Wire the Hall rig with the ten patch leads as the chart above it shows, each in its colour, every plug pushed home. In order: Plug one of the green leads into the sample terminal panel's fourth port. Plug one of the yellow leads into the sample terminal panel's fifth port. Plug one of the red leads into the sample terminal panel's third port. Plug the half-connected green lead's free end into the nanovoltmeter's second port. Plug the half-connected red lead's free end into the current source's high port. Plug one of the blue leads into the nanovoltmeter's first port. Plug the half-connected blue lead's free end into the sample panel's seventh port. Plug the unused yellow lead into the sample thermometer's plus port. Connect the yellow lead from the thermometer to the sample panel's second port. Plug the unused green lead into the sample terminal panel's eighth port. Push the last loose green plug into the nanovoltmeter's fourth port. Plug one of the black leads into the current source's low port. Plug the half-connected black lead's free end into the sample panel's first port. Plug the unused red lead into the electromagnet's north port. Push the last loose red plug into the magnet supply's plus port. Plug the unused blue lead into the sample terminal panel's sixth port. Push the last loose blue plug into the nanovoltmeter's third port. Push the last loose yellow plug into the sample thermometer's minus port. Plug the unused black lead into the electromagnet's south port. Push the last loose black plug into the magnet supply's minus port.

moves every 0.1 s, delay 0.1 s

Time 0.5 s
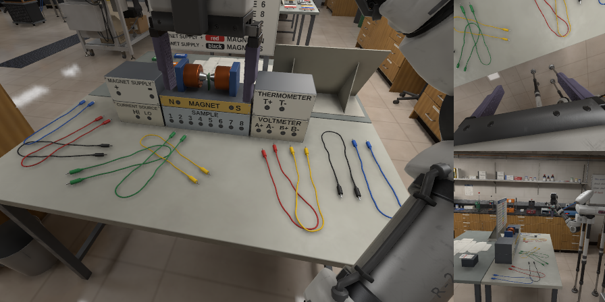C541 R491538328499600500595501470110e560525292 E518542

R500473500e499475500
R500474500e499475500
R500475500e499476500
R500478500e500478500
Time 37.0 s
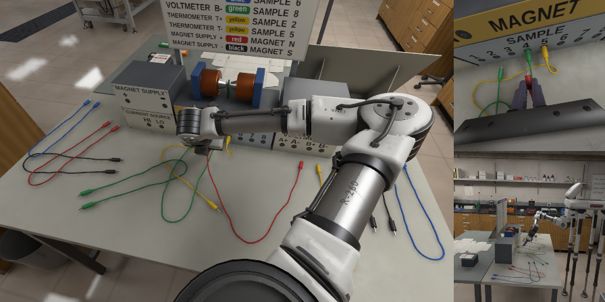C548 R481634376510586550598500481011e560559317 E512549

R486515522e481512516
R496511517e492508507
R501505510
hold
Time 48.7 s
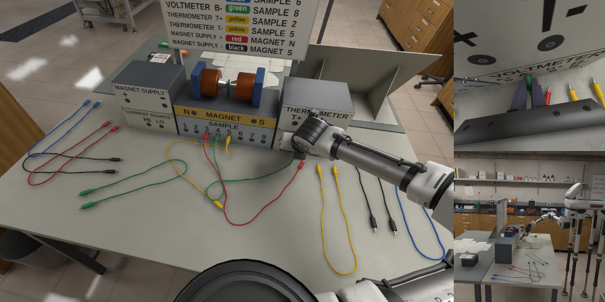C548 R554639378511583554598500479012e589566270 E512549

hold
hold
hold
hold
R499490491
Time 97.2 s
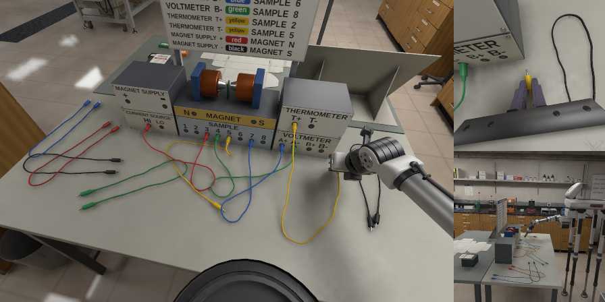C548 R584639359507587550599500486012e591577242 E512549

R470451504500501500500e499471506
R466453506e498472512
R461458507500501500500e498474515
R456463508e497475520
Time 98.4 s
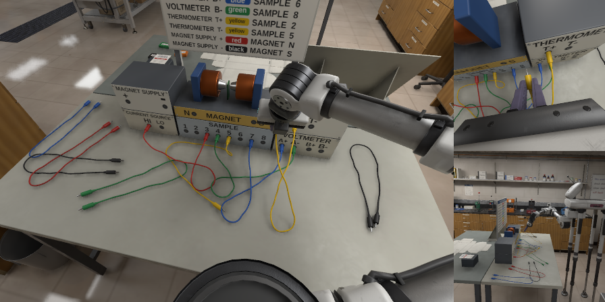C548 R529606369509587549598500482012e585549270 E512549

R442503510e481510555
R443505510
R443508511500501500500
R444512510e465499552
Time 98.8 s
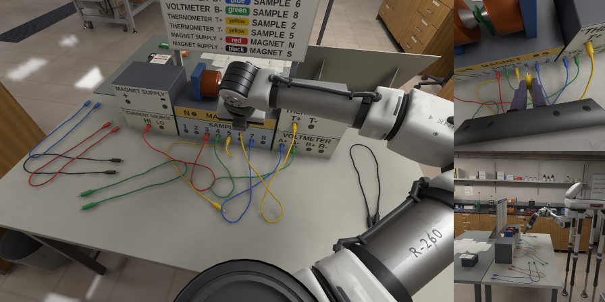C548 R506607373509586549598500482012e577550292 E512549

R445518510500501500500e464502549
R448524509e463507545
R453531508501501501500e464514541
R457537507e465520537
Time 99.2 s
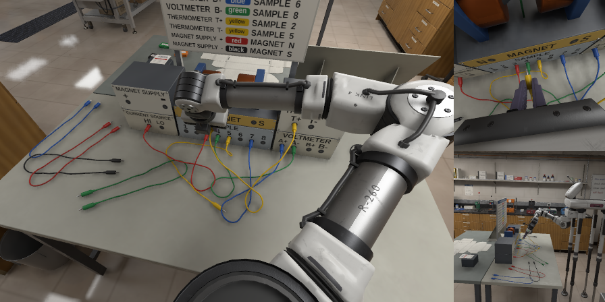C548 R484615377510587549598500480012e563551312 E512549

R461542507e466523533
R465544508500500500500e468525529
R474540513e472524523
R483534517e480522516
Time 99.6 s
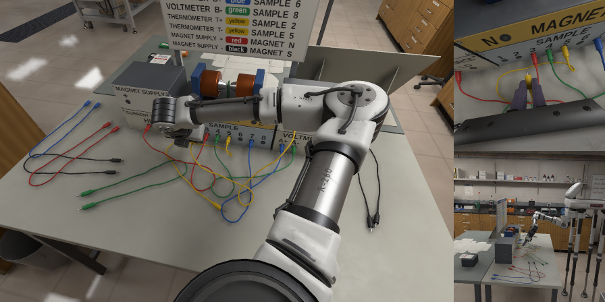C548 R469632380510586549598500479012e549559326 E512549

R493523518e488514509
R499513515e495509504
R501505509
hold
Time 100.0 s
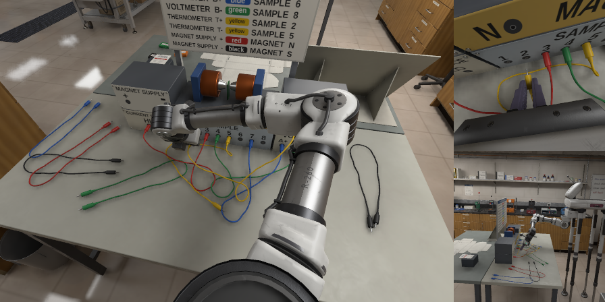C548 R466641386510586549598500479012e543566330 E512549

hold
hold
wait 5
R503500504
R505499508
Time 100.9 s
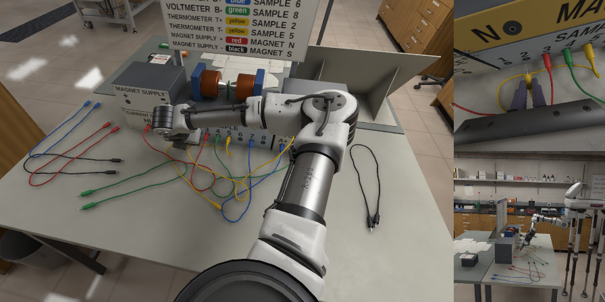C548 R466641387510586549598500479012e543566330 E512549

R506499510
R503500510
R502501509
R501500509
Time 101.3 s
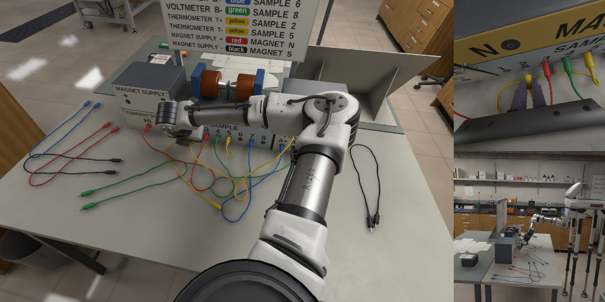C548 R468641391510586549598500479012e544567330 E512549

R502500509
R502500510
R503500513e498499501
R504500514e498499501
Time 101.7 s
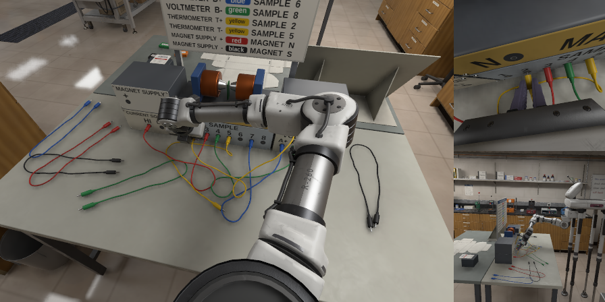C548 R469641394510587548598500479012e543568330 E512549

R503500513e498499501
hold
R501500505
R501500501
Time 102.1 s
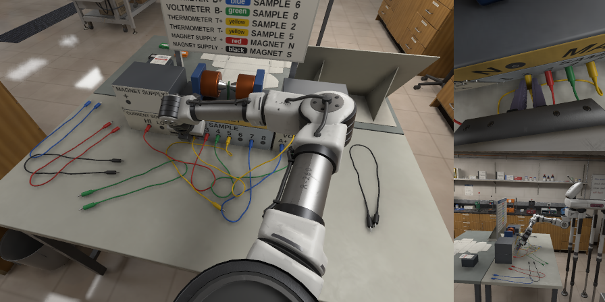C548 R469641395510587547598500479012e543568331 E512549

R501500500
R500500500501500500510
hold
hold
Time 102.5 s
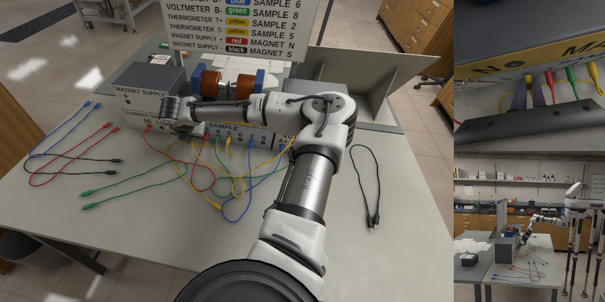C548 R469641395510587549598500480012e543568330 E512549

hold
hold
hold
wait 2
R497488491
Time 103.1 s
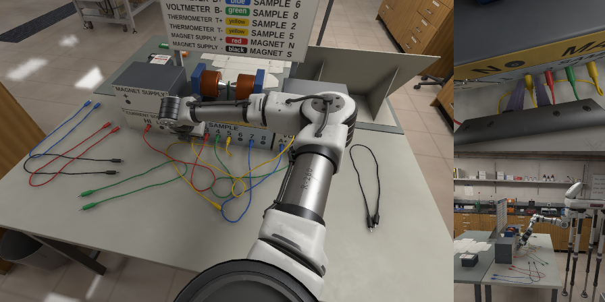C548 R469641395510587549598500479022e543568330 E512549

R491477482500498500500
R480476475500486500500e504483495
R470485473500474500500e505488495
R461494468500468500500e503494497
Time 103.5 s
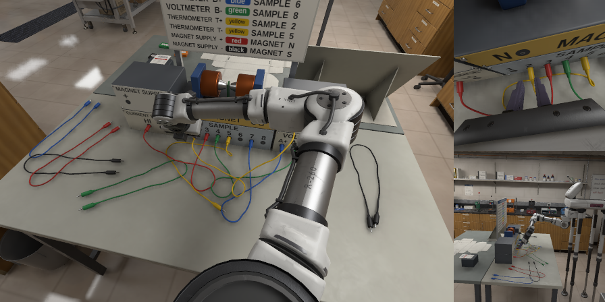C548 R465634389507587550599500486022e544564329 E512549

R456497465500469500500e497498501
R458499468499468500500e496501502
R464499473499466500500e500501500
R468500474499465500500e503502499
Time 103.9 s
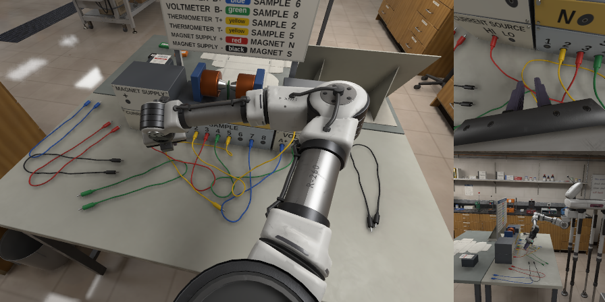C548 R449632376485586548595500530022e544562329 E512549

R467500472500465500500e498502501
R464501470500465500500e496503503
R462501468500464500500e490504506
R463501468499464500500
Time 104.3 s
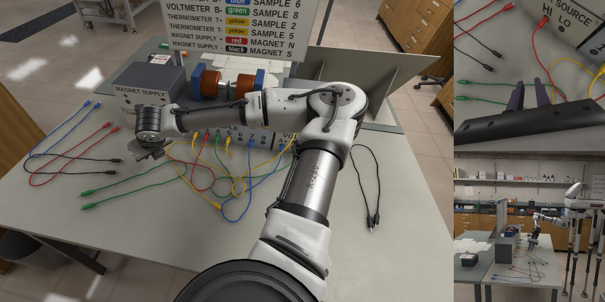C548 R436632365465587535570500571022e543562329 E512549

R464500468499465500500
R466502468499465500500
R467503469500464500500
R466504467500464500500e473515512
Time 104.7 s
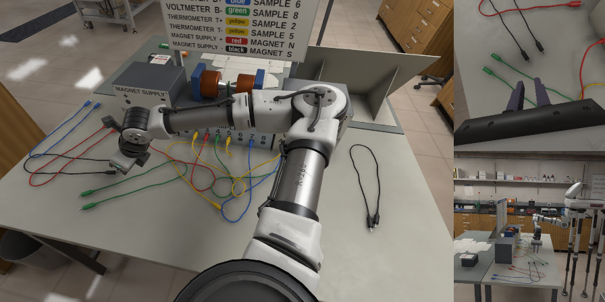C548 R421632352452587514528500596022e537566333 E512549

R463505465500465500500e467516513
R464506466500467500500e465516512
R469508469500471500500
R477507477500477500500
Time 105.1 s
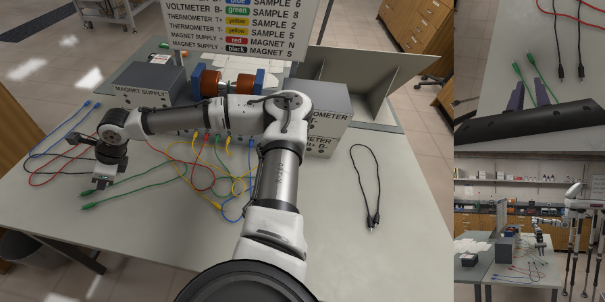C548 R407634338451587490480500598022e525572338 E512549

R484505484500484500500
R492502492500491500500
hold
R500500500
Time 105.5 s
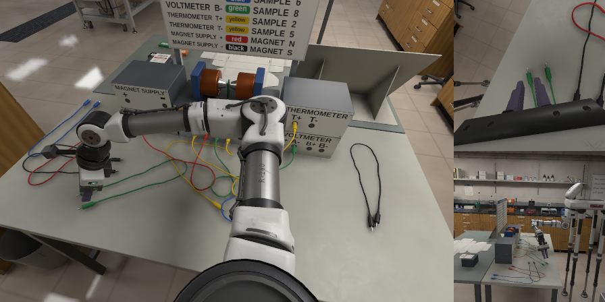C548 R400635331455587478457500590022e516576340 E512549

hold
hold
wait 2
R498511499
R496521497500499500500
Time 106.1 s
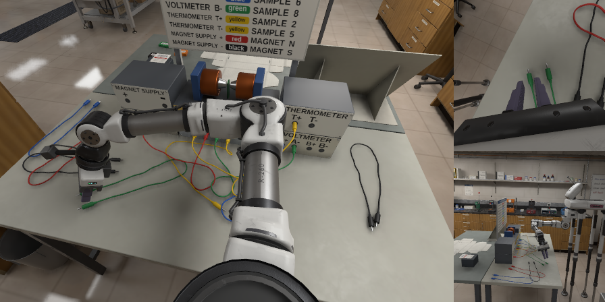C548 R400635331455587478456500590022e516577340 E512549

R494526496
R495522497
R497516498e496506500
R499510499e499502500
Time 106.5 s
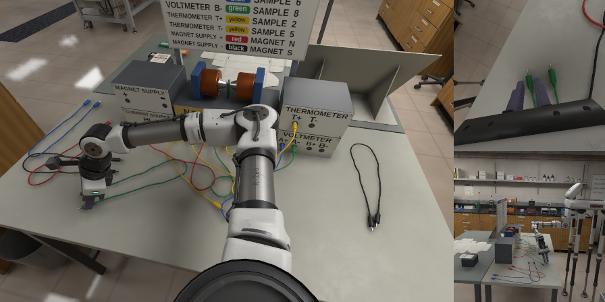C548 R398645330455587478456500590022e513582340 E512549

R499505500e500500500
R500503500
hold
R500500500500500500478
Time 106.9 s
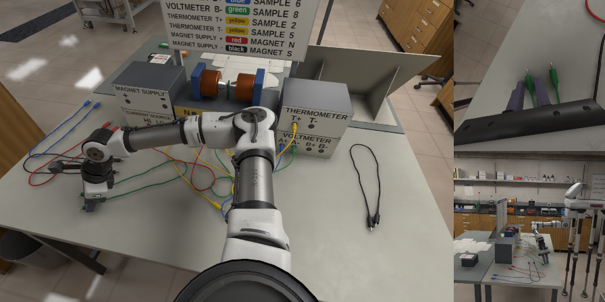C548 R397647330455587478456500590022e513583340 E512549

R500501500
hold
hold
hold
hold
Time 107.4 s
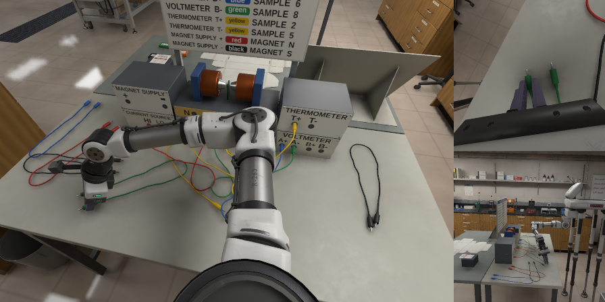C548 R397647330455587478456500590012e513583340 E512549

hold
hold
R502485503500508500500
R506470505500515500500e513475500
R516461508501518500500e523468496
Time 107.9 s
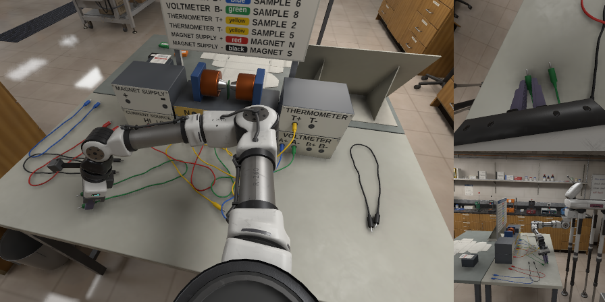C548 R398644330454587481462500592011e514582340 E512549

R527465510500517500500e532471493
R538478513500520500500e543476488
R544488515500525500500e545477485
R551499516500529500500e548483480
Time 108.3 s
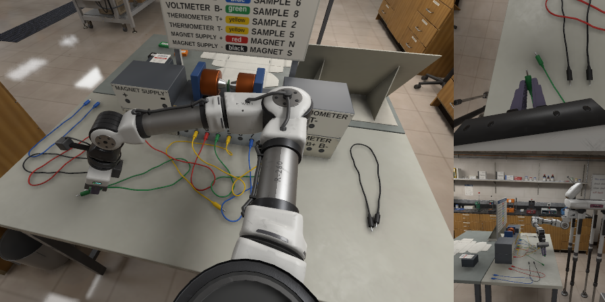C548 R410631335451587494488500599011e526569338 E512549

R555497519500532500500e550481476
R558500518500531500500e548486473
R558499518500529500500e547487470
R559500518500527500500e544491468
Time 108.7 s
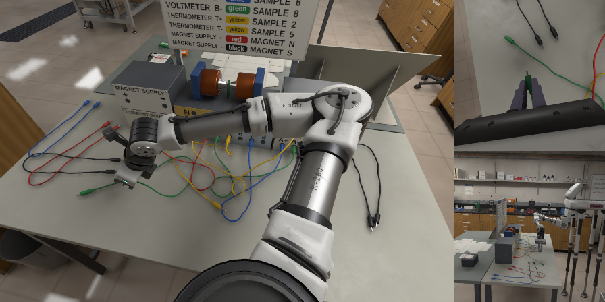C548 R432631342452587515530500595011e546563328 E512549

R559500518499527500500e542493466
R559500518499527500500e539494465
R560501518500526499500e536495464
R560500517500526499500e532496464
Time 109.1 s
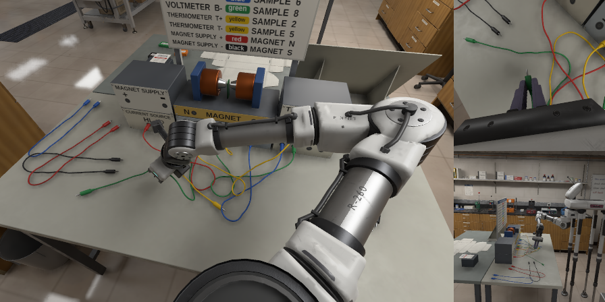C548 R456631349461587531563501577011e563560315 E512549

R560500517500526499500e530499464
R561500517500526500500e524497464
R561500517500527500500
R561500517500528500500
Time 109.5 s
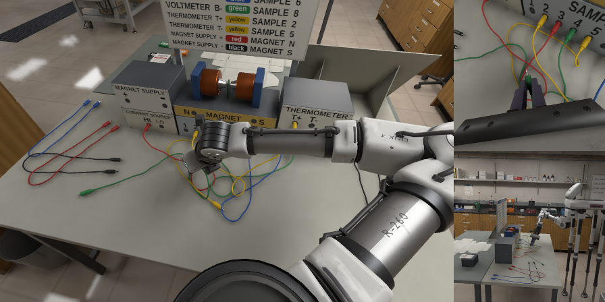C548 R480631356475587543587501550011e575559300 E512549

R560500516500529499500e515500473
R560501516500531499500e511499478
R559502514500532499500e507498483
R556504513500528500500e507499483
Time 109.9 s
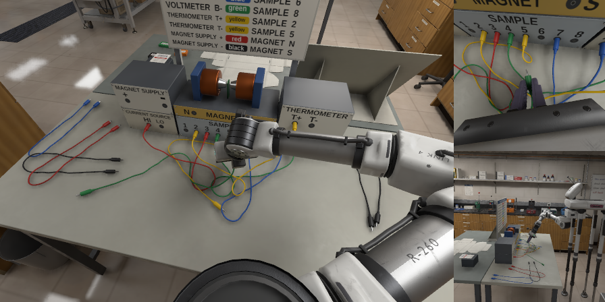C548 R504631363494587549599500511011e582559288 E512549

R552506514500522500500
R539514516500515499500
R524521519500511499500
R511520519
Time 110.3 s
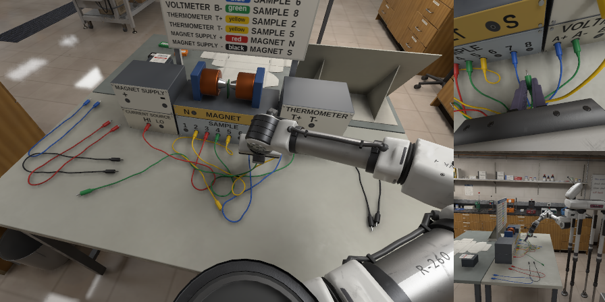C548 R523635369509587548598500482011e584560283 E512549

R506513516
R502505509
hold
R499500500
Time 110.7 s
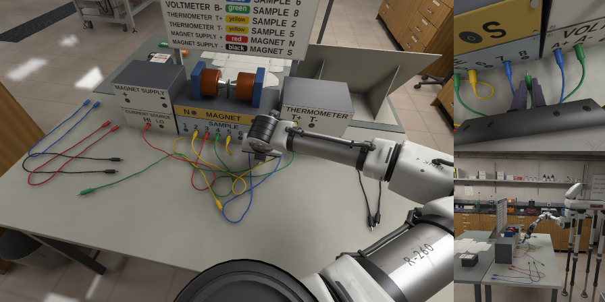C548 R525639374511587548598500479011e583565287 E512549

hold
hold
R500500500
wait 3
R503500506e499497502
R505499511501500500500e499497502
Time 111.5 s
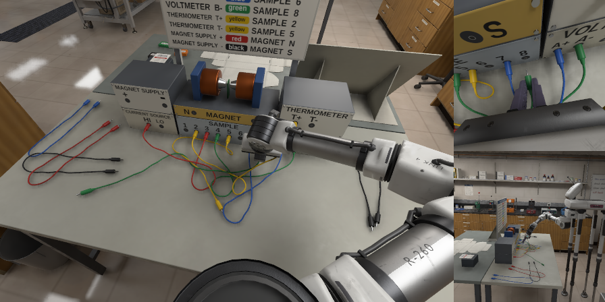C548 R525639374510587548598500479011e583565287 E512549

R505499512
R504500510
R503500510
R502500509
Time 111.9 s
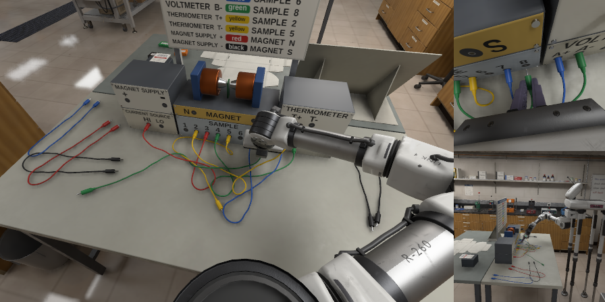C548 R527639378510587549598500479011e583564288 E512549

R501500509
R502500509
R503500512
R503500514
